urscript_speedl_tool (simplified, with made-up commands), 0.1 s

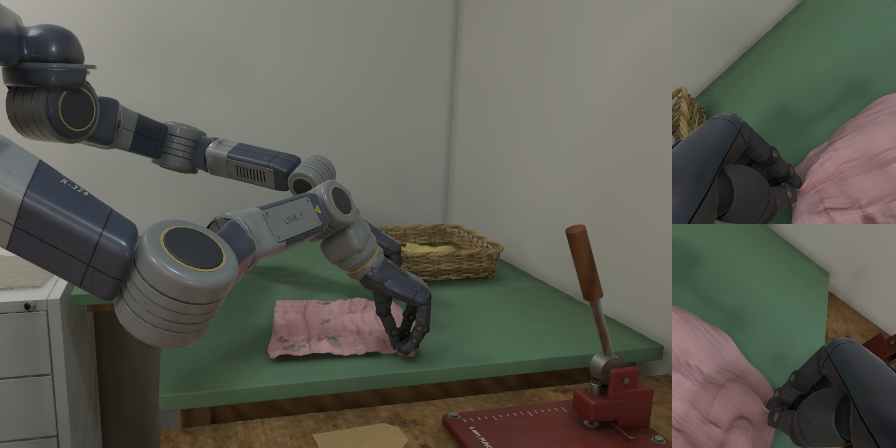R 101 365 877, 4 100 7, 99 -5 16, 0, tips 15 41 125, 21 50 126, 3 46 125, -12 47 122, -28 49 109. L 86 360 1082, 5 100 -5, -99 4 -11, 0, tips 12 -43 124, 22 -50 126, 2 -49 125, -12 -47 122, -27 -49 109. Base. Camera 385, 0 21 98, 100 -2 0

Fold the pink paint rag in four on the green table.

right: speedl(in_tool([0.005, -0.041, -0.103, 0.00, 0.00, 0.00]), a=5)
right: rq_move(254)
right: set_thumb([0.000, 0.000, 0.000])
right: set_index([0.000, 0.000, 0.000])
right: set_middle([0.000, 0.000, 0.000])
right: set_ring([0.000, 0.000, 0.000])
right: set_little([0.000, 0.000, 0.000])
left: speedl(in_tool([0.001, 0.039, -0.107, 0.00, 0.00, 0.00]), a=5)
left: rq_move(253)
left: set_thumb([0.000, 0.000, 0.000])
left: set_index([0.000, 0.000, 0.000])
left: set_middle([0.000, 0.000, 0.000])
left: set_ring([0.000, 0.000, 0.000])
left: set_little([0.000, 0.000, 0.000])
set_base([0.000, 0.000, 0.00])
